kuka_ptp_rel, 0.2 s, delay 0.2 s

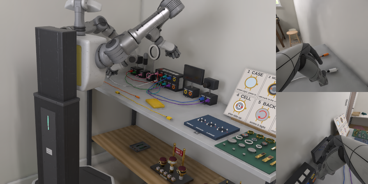R joints 128 57 -124 106 -102 81 -11, 647 -279 255, 58 0 -81, -1 -100 0, 17, tips 16 27 123, 17 74 124, 7 47 80, -11 43 72. L joints 103 25 -131 69 -65 94 31, 604 218 41, 27 52 -81, 89 -46 0, 11, tips 16 -31 122, 18 -70 124, 7 -47 80, -11 -43 71. Torso joints 635. Base. Camera -1114 -1174 655, 79 52 -32, 57 -82 6

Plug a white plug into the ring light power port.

R: PTP_REL {A1 0.06, A2 0.06, A3 0.00, A4 0.06, A5 0.01, A6 0.02, A7 -0.01}
R: GRIP(17.0)
L: PTP_REL {A1 -1.71, A2 0.02, A3 -0.20, A4 -1.53, A5 -1.89, A6 -0.77, A7 -1.23}
